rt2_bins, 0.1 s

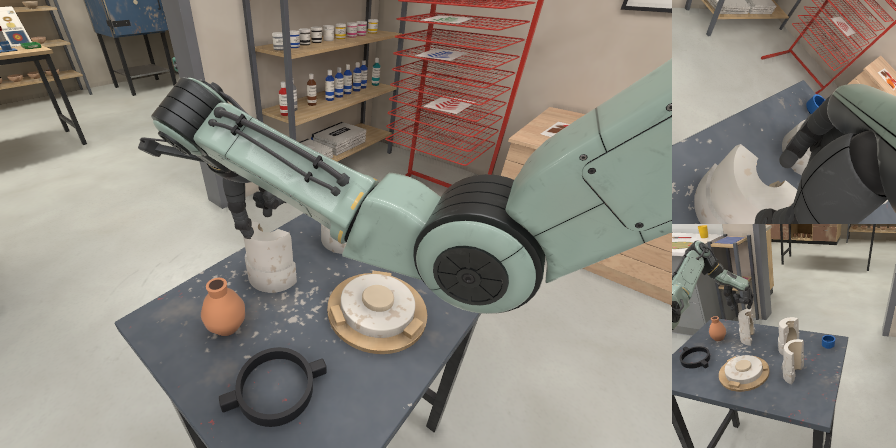R 699 84 988, 0 0 -100, 45 -89 0, 29, tips 20 22 149, 20 89 150, 8 52 90, -14 48 80. Base. Camera 211 344 1364, 59 -55 -59, -68 -74 1

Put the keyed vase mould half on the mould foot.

0 129 129 126 128 128 123 190 128 128 128 128 128 128 128 128 128 128 128 128 128 128 128
